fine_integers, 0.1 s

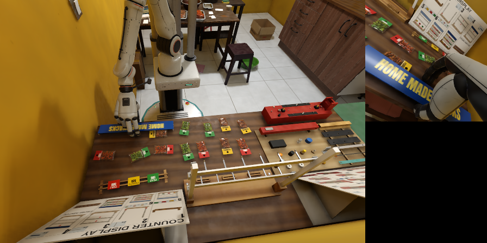R 468 -224 24, 7 -1 -100, 100 -6 7, 71, tips 22 20 177, 34 112 178, 9 113 178, -14 57 94, -30 55 84. Base. Camera 1013 -53 743, -60 9 -79, 14 99 1
46784,-22402,2399,22400,21151,657,7088,2162,2034,17663,3367,11214,17799,919,11291,17769,-1400,5714,9387,-3017,5520,8444,0,0,0

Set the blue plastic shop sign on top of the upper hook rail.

46788,-22418,2412,22404,21150,662,6108,2163,2534,17663,3367,10714,17799,919,10791,17769,-1409,5725,9395,-2979,5513,8438,-2,4,-4
